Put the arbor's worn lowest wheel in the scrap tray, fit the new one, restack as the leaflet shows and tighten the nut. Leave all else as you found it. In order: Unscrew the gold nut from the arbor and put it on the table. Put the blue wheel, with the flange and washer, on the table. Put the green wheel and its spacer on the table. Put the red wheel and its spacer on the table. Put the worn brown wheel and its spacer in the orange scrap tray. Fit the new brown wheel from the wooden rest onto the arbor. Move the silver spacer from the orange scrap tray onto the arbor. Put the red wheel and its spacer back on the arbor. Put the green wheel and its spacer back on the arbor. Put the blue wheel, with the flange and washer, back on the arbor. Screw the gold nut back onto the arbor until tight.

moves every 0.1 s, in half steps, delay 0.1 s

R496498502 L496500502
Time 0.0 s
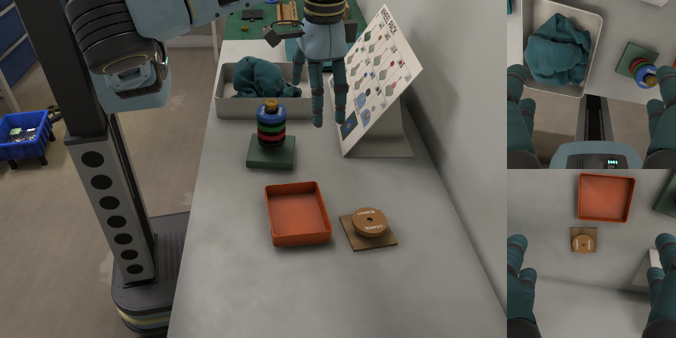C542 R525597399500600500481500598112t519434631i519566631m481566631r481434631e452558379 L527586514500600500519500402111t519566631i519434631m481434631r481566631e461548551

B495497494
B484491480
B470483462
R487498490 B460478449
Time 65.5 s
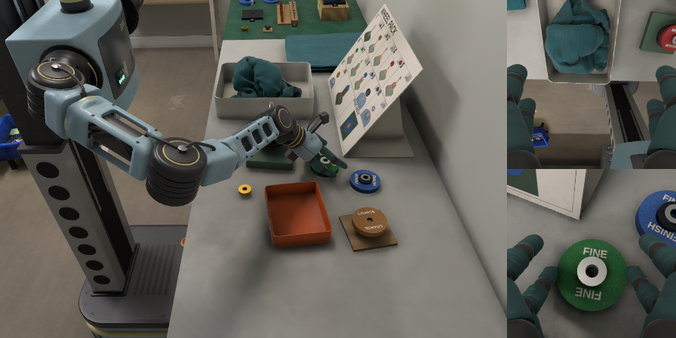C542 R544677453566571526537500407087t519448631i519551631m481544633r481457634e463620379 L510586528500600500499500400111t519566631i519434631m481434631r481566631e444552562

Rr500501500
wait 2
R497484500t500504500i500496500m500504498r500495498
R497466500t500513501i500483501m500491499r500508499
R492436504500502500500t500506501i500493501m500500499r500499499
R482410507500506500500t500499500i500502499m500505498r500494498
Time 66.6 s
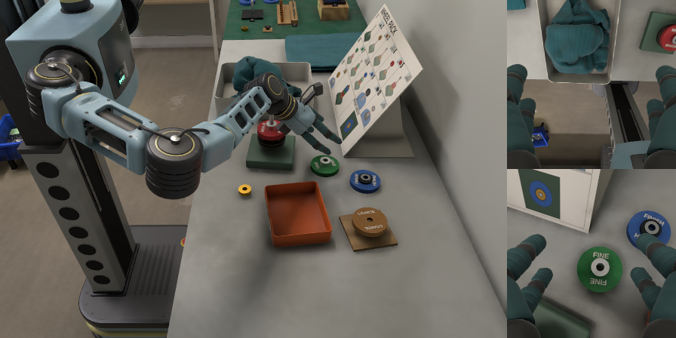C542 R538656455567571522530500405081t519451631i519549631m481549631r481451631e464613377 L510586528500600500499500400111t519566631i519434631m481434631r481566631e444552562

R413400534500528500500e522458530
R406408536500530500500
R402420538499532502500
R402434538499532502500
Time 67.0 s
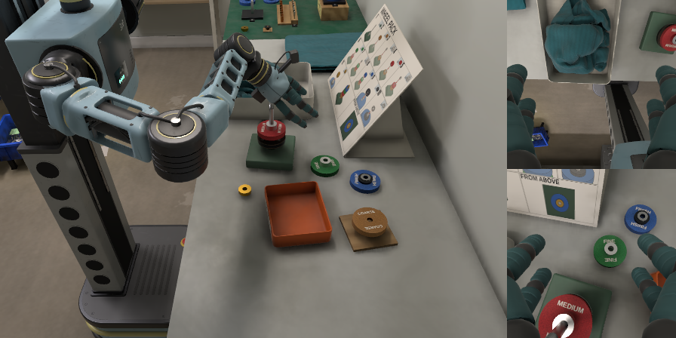C542 R524640461570570511515500401083t519450631i519549631m481549631r481450631e467606379 L510586528500600500499500400111t519566631i519434631m481434631r481566631e444552562

R416454534499528502500
R436472524500522500500
R459488514
hold
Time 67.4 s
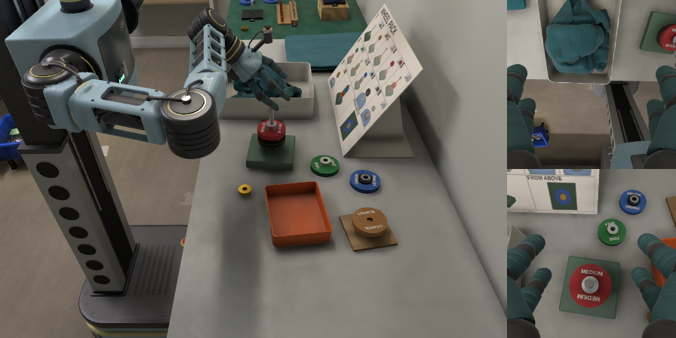C542 R511632466571571500500500400083t519450631i519549631m481549631r481450631e471602389 L510586528500600500499500400111t519566631i519434631m481434631r481566631e444552562

hold
hold
hold
R498516499
R498536499
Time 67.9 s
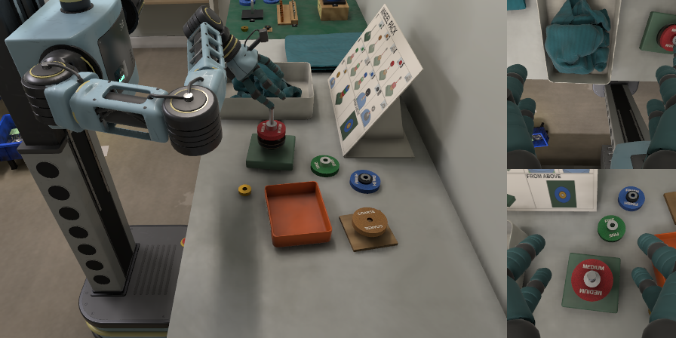C542 R509632466571571499499500400083t519450631i519549631m481549631r481450631e472602391 L510586528500600500499500400111t519566631i519434631m481434631r481566631e444552562

R498566499
R496586499
R496596499
R496596499500500500500
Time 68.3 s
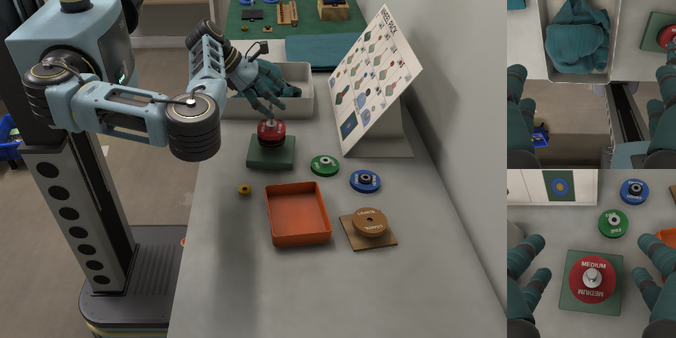C542 R510641466571571499498500400083t519450631i519549631m481549631r481450631e471606390 L510586528500600500499500400111t519566631i519434631m481434631r481566631e444552562

R497578498
R497558498
R498532499
hold
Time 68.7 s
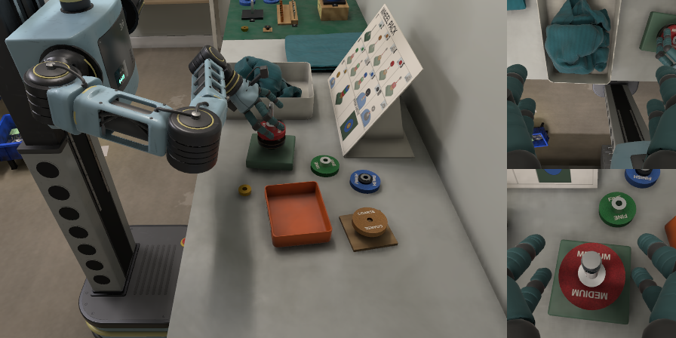C542 R509655466571571499498500400083t519450631i519549631m481549631r481450631e471612390 L510586528500600500499500400111t519566631i519434631m481434631r481566631e444552562

hold
hold
hold
Rm500484501r500516501
Rr500517501
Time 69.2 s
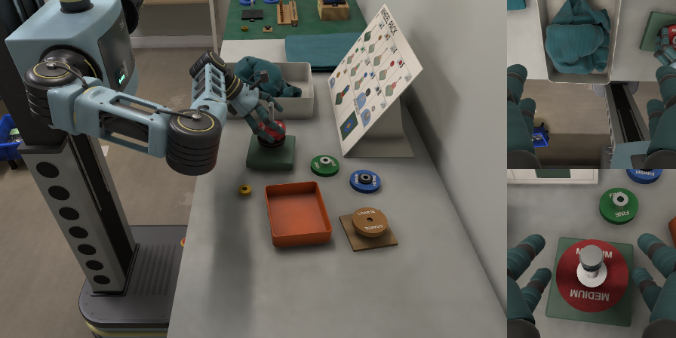C542 R509657466571571499498500400083t519450631i519549631m481549631r481451631e470613391 L510586528500600500499500400111t519566631i519434631m481434631r481566631e444552562

Rm500487502r500513502
Rm500489501r500512501
Rm500488501
R498500499
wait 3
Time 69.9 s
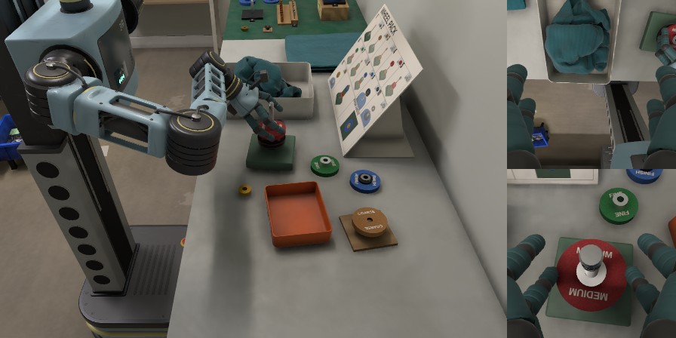C542 R509657466571571499499500400083t519450631i519549631m481542633r481458633e470613390 L510586528500600500499500400111t519566631i519434631m481434631r481566631e444552562

R498482499
R498460499
R498436499
R498422499
R498414499
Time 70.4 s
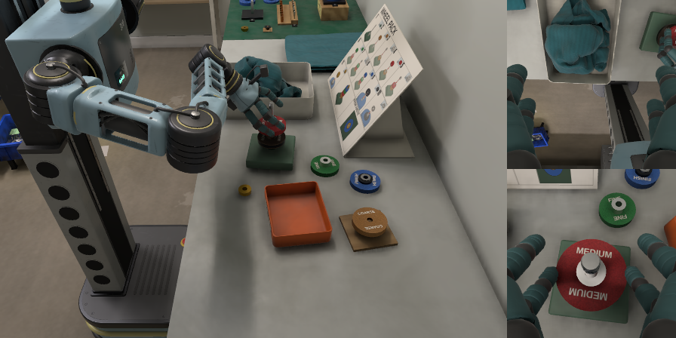C542 R509652466571571499499500400083t519450631i519549631m481541633r481458633e471611390 L510586528500600500499500400111t519566631i519434631m481434631r481566631e444552562

R498412499
R498416499
R500422497
R501438486
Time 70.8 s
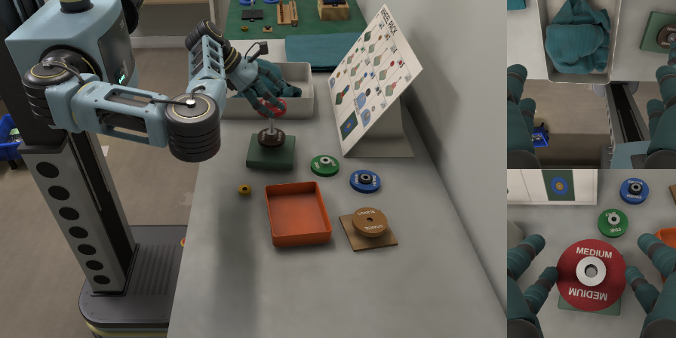C542 R509638466571571499499500400083t519450631i519549631m481541633r481458633e472604390 L510586528500600500499500400111t519566631i519434631m481434631r481566631e444552562

R505458471
R510480445
R516500424
R518512411
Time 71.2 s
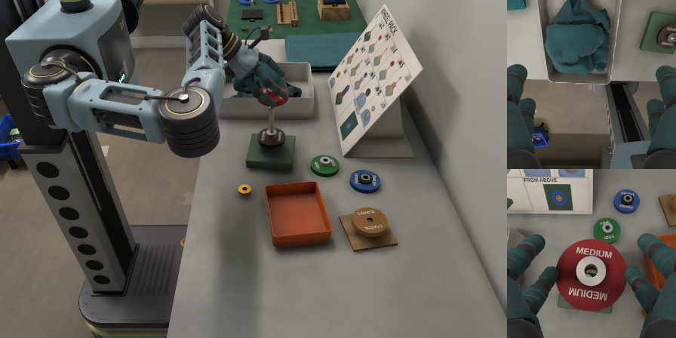C542 R510629462571571499499500400083t519450631i519549631m481541633r481458633e470601387 L510586528500600500499500400111t519566631i519434631m481434631r481566631e444552562

R518520408
R518524408
R517528409
R518530411
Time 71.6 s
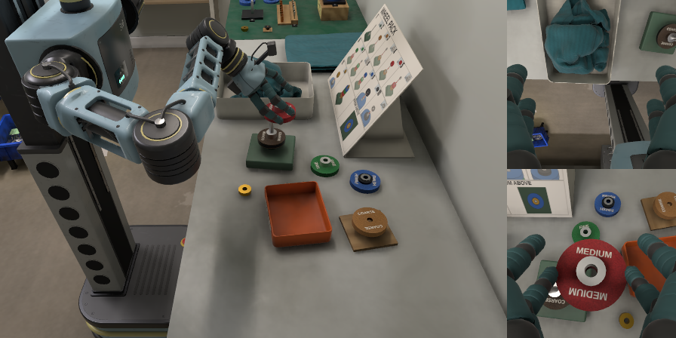C542 R514632447571571499499500400083t519450631i519549631m481541633r481458633e463603372 L510586528500600500499500400111t519566631i519434631m481434631r481566631e444552562

R517532412
R517532412
R517534412
R517534412
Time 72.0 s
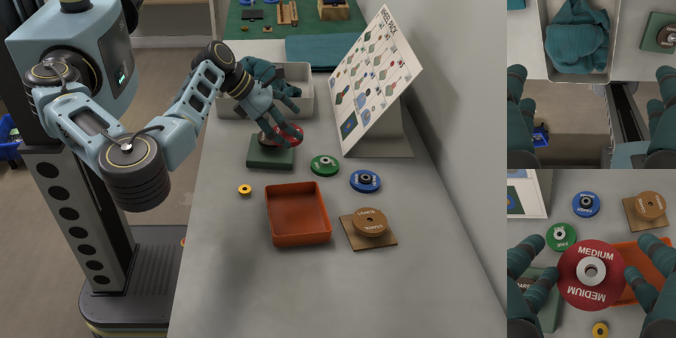C542 R517638432571571499499500400083t519450631i519549631m481541633r481459633e452605361 L510586528500600500499500400111t519566631i519434631m481434631r481566631e444552562

R516534414
R516536414
R517536415
R517538415
